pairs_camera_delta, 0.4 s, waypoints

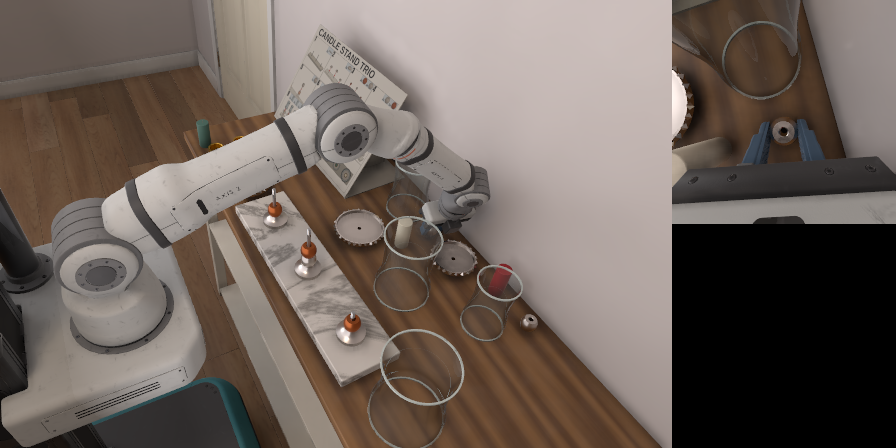R 232 9 1221, -17 38 91, 95 -17 25, 32. Base. Camera 865, 6 -71 -70

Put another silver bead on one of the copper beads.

position x=-13 y=-50 z=-65 rotation rx=+0.1 ry=-0.7 rz=-0.9 grip=-3
